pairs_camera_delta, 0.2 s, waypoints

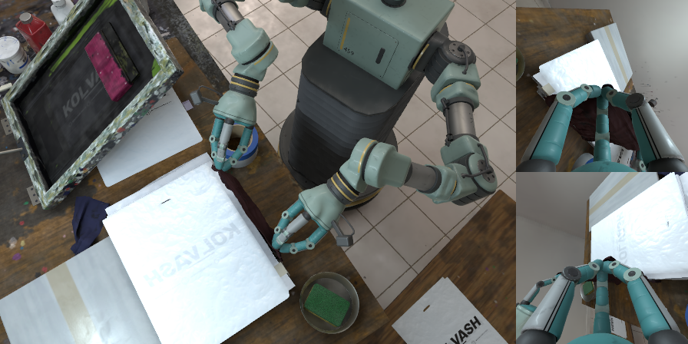R -78 -22 848, -30 94 15, 13 -12 98, 0, tips 0 -5 148, 2 6 147, -8 5 150. L 45 139 796, -69 66 29, -41 -2 -91, 0, tips 0 7 147, 10 -4 146, -5 -2 147. Camera 1029, 0 -40 -91

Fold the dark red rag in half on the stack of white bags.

R: position x=-29 y=+22 z=-8 rotation rx=-1.9 ry=+1.0 rz=+5.8 grip=+13 thumb thumb_x=+0 thumb_y=+17 thumb_z=-9 index index_x=-16 index_y=-14 index_z=-13 middle middle_x=+23 middle_y=-14 middle_z=-16 | L: position x=-27 y=+20 z=-7 rotation rx=-1.5 ry=-1.5 rz=-1.0 grip=+5 thumb thumb_x=+0 thumb_y=-15 thumb_z=-9 index index_x=-17 index_y=+9 index_z=-11 middle middle_x=+18 middle_y=+10 middle_z=-13
